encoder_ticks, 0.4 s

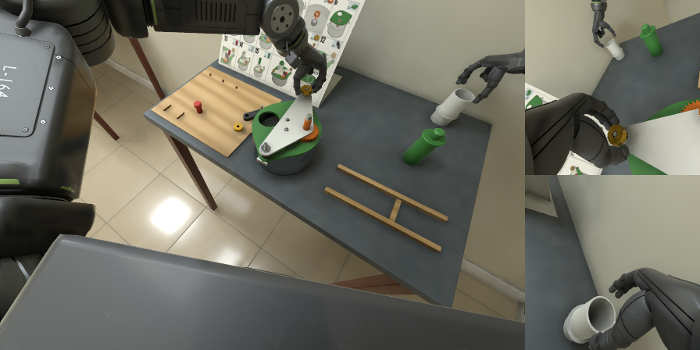R joints 93 45 -100 36 113 -53 -27, 687 -450 111, 0 0 -100, 98 20 0, 63, tips 13 2 104, 20 77 106, 5 77 105, -9 33 55, -18 33 50. L joints 108 21 -112 83 108 -41 0, 579 -18 138, 0 3 -100, -53 85 2, 31, tips 13 -18 104, 20 -61 105, 5 -62 105, -8 -34 50, -18 -34 46. Torso joints 683. Base. Head 10 60. Camera 120 11 486, 49 9 -87, 17 -98 0
3104,2558,916,2457,3333,1448,1745,63,13,2,104,20,77,106,5,77,105,-9,33,55,-18,33,50,3274,2282,775,2995,3275,1577,2044,31,13,-18,104,20,-61,105,5,-62,105,-8,-34,50,-18,-34,46,683,0,0,2048,2163,2731

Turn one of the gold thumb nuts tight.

3104,2556,916,2454,3333,1448,1744,63,13,2,104,21,77,105,5,77,105,-9,33,55,-17,33,50,3398,2157,648,3089,2945,1427,3025,32,13,-18,104,20,-62,105,5,-62,105,-8,-34,54,-18,-33,47,683,0,0,2048,2163,2731
